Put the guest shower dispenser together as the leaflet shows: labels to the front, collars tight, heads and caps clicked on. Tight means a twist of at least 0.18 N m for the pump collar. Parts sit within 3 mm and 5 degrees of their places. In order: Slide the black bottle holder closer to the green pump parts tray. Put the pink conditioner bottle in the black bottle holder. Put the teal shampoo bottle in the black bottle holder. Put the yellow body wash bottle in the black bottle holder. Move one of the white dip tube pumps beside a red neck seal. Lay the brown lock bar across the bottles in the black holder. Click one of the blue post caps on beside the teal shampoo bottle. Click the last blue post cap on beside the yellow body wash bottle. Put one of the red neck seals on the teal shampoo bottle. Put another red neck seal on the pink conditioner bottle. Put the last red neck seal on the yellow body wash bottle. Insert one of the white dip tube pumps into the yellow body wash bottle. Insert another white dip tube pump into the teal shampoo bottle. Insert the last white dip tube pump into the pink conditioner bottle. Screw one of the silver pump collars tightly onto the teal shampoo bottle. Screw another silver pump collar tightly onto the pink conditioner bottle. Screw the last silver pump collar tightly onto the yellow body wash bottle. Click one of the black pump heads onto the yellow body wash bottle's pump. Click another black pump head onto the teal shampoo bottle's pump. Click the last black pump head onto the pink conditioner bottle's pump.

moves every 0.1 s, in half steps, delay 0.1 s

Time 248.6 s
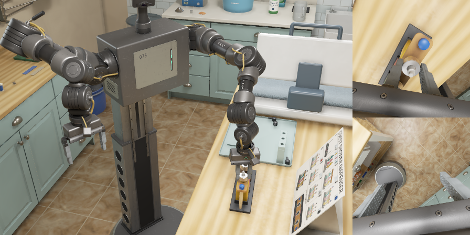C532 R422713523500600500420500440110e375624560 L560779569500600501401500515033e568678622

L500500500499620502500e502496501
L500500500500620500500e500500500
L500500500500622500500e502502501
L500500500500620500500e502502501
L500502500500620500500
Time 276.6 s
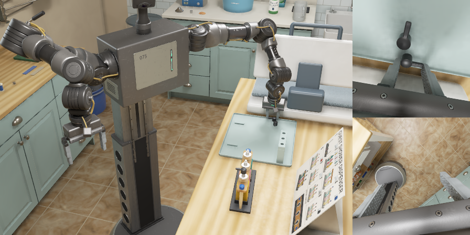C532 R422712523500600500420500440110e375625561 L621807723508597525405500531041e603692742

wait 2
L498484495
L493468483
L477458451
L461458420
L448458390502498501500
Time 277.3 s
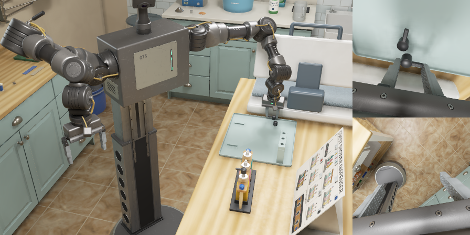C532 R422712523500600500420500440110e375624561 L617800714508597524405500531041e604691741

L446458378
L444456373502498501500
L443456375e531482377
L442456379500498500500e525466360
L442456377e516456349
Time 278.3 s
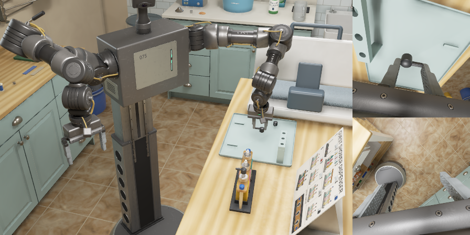C532 R422713523500600500420500440110e375624560 L587777649508596526404500527041e608677676

L442456377500496500500e446448374
L442456377e438452382
L444456378500498500500e434460393
L442456377500498500500e428466400
L444458384e419462405
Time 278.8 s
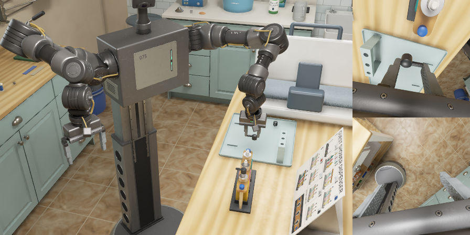C532 R422713523500600500420500440110e375625561 L574767622507596527403500525041e592666647

L457466408500498500500e432466429
L471478439
L485488465
L492492480
L497496490
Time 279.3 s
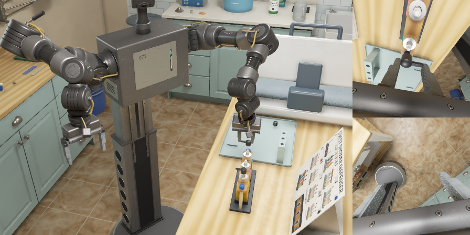C532 R422713523500600500420500440110e375625560 L567761606507596527403500524041e581661636

hold
L500500500
hold
hold
L501516503
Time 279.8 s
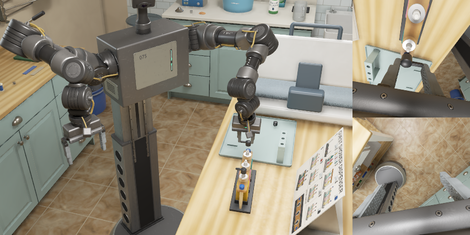C532 R422713522500600500420500440110e375625560 L566761606507596527403500524041e581661635

L501532503502502501500
L502538501
L501534498
L501528498
L500526500
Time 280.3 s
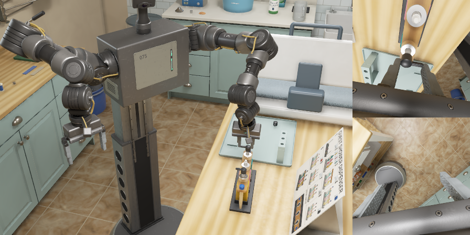C532 R422712523500600500420500440110e375625560 L567768606507596528403500525041e580667633

L499522502
hold
hold
hold
hold
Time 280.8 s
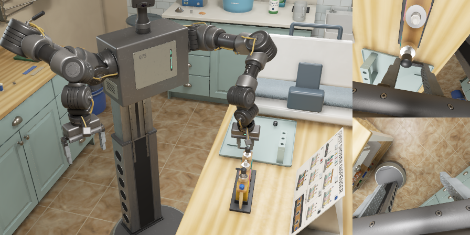C532 R422712523500600500420500440110e375625560 L566769606508596528403501525041e580668633

L500506500
L500502500499500502514
L500500500499500502509
hold
hold
L499496502
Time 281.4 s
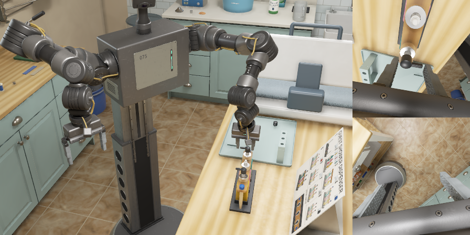C532 R422712522500600500420500440110e375625560 L566769606507596527403500525050e581668634

L501482504
L507470511
L519478535498502499500
L534500563496504501500
L551520593493506502500
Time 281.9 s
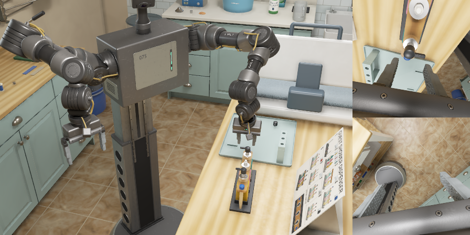C532 R422713522500600500420500440110e375625560 L569766612508596526404501526050e586664640

L562530612492506504487
L565534619490506503500e578510615
L565534621490506503500e576524632
L562534618490506503500e568536641
L561534620492506504500e558540651
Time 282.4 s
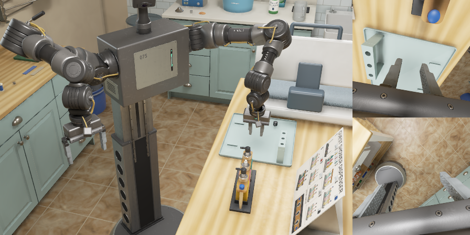C532 R422713523500600500420500440110e375625560 L585774641506598518405500532037e605669670

L564534619492506504500e545548663
L564534619492506504500e531550668
L563536620492506504500e514550673
L564532619490506503500e497540673
L563534620490506503500e481542670
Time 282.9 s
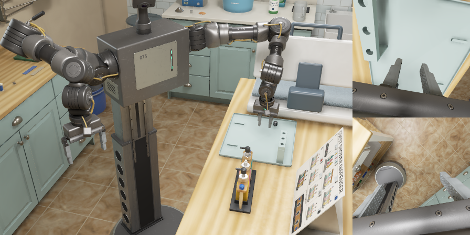C532 R422712523500600500420500440110e375624560 L601783670503599510407499537037e612681712

Re501502503 L562532616491506501500e468534654
L562532618492506504500e456528639
L562532616492506504500e451518623
L561532613492506504500
L554530603493506502500
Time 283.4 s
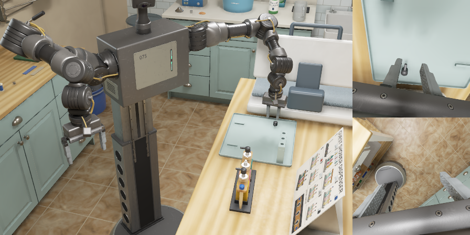C532 R422712523500600500420500440110e375624561 L617791700501600503409499541037e602687745

L538528571494504500500
L519526537
L509518512
L504512506500500500500
hold
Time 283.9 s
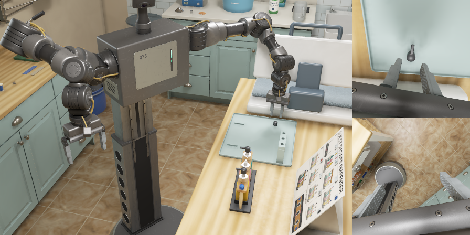C532 R422712523500600500420500440110e375624561 L623796710500600500410500543037e599688751

L499502502
hold
hold
hold
L499520497
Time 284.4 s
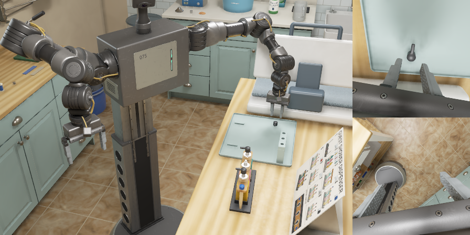C532 R422712523500600500420500440110e375624561 L622797710500600500410500543037e599688751

L500540500
L499548502500498500500
L500542500
L500536500
L500532500500500500500
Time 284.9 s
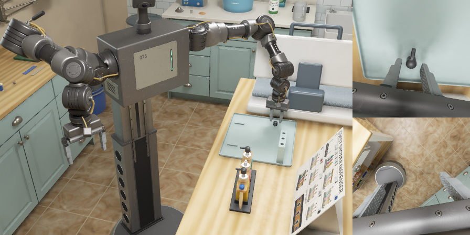C532 R422712523500600500420500440110e375624561 L622807710500600500409500542037e602690745

L499520502
hold
hold
L500498500500500500473
hold
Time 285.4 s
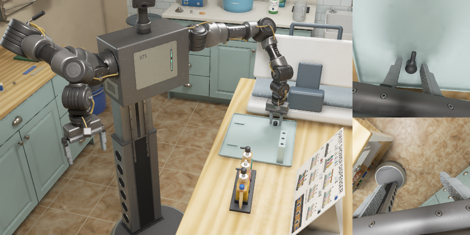C532 R422712523500600500420500440110e375624561 L622809710500600500409500542033e602691744

hold
hold
hold
hold
L498484495500502500500
L494468487500504500500
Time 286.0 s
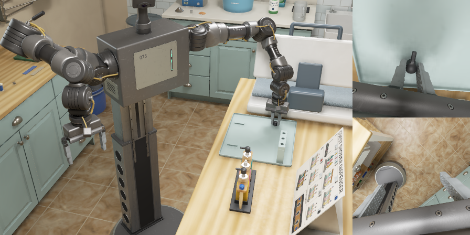C532 R422712523500600500420500440110e375624561 L622808710500600500409500542021e602691744

L481456459500514500500
L464452428500526500500
L455448401500534500500
L451446389502538501500
L447446387502540501500
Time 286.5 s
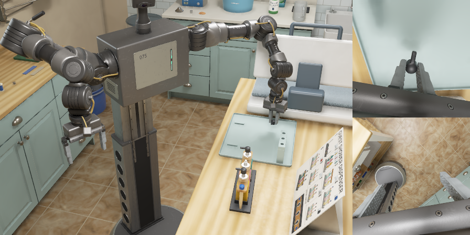C532 R422712523500600500420500440110e375624561 L614796692500600500421500561021e605689739

L447446387502540501500
L447446387500540500500
L447444387500540500500
L446444389500540500500
L448444385500540500500
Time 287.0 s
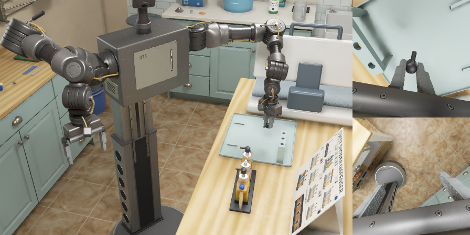C532 R422712523500600500420500440110e375624561 L601782664501600500447500585021e611686717

L448446385502540501500e509468376
L446446385502540501500e500460370
L447446387500540500500e489442371
L447446387500540500500e481444376
L448450385498540499500e473452382
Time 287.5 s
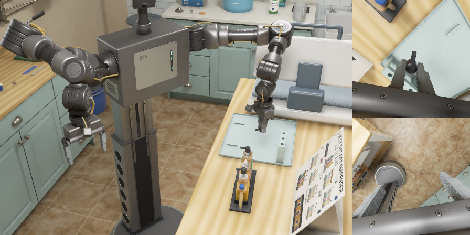C532 R422712522500600500420500440110e375624560 L588768635501600500479500598021e610674685

L445462387500540500500e461458379
L446472385500538500500e452456381
L445482382500538500500e442468379
L443496380498540499500
L447504383498538499500
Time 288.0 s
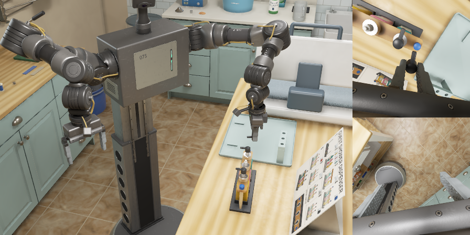C532 R422713523500600500420500440110e375624561 L574762606502600500513500599021e597666655

L459506409498530499500
L471504439498520499500
L484502467498512499500
L492502482
L496502492500504500500
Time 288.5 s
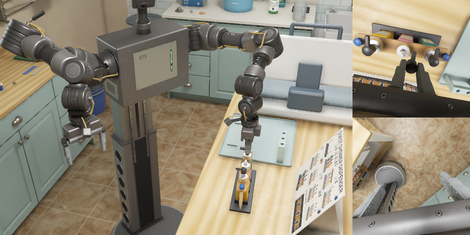C532 R422712523500600500420500440110e375624561 L566763591502600499530500595021e588668641

L499500497500502500500
hold
hold
hold
L494514487501500503500
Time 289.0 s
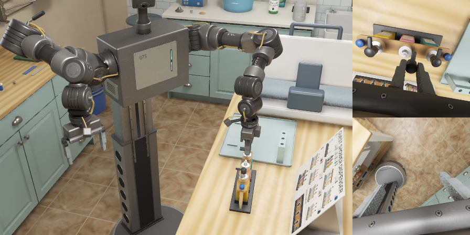C532 R422713522500600500420500440110e375624561 L566763590502600499531500595021e588668641

L489526477501500504500
L489528477
L495520485
L498518495500500500500
L499520502
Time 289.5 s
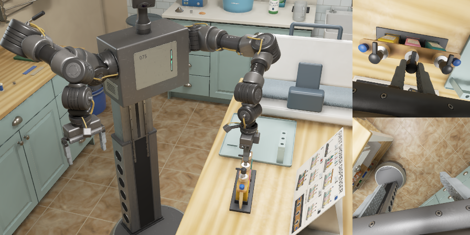C532 R422713522500600500420500440110e375624561 L564769586500600500531500595021e585672637

L501522503
L500524500
L500522500
hold
hold
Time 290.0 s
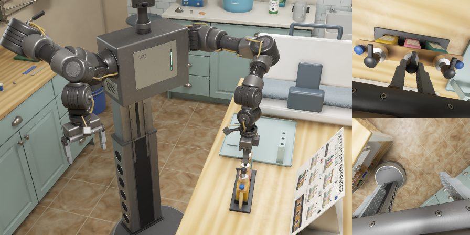C532 R422712523500600500420500440110e375624561 L565771587500600500531500595021e585674637

hold
hold
L500506500
L500502500502500501514
L500500500502500501509
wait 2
